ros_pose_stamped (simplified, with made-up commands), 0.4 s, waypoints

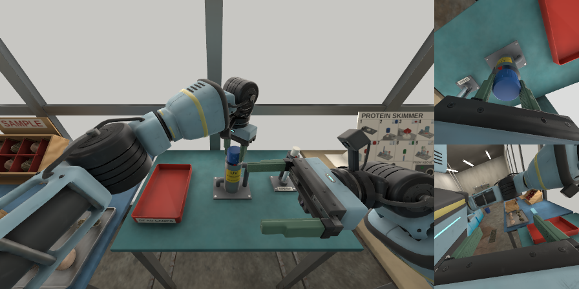R 363 -65 298, -1 100 -7, 100 1 -8, 110. L 594 -45 185, 1 0 -100, 63 78 1, 49. Base. Head 2 36. Camera 209 3 504, 81 2 -59, 3 -100 0
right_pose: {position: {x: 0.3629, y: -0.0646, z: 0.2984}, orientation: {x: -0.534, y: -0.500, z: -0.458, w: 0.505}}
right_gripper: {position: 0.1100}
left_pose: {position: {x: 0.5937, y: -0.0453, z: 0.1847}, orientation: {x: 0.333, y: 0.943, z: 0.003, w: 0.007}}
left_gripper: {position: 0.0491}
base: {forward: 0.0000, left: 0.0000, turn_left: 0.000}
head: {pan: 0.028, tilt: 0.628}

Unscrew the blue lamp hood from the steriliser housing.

right_pose: {position: {x: 0.3629, y: -0.0649, z: 0.2984}, orientation: {x: -0.534, y: -0.500, z: -0.458, w: 0.505}}
left_pose: {position: {x: 0.5947, y: -0.0453, z: 0.1847}, orientation: {x: 0.089, y: 0.996, z: 0.000, w: 0.007}}
left_gripper: {position: 0.0392}
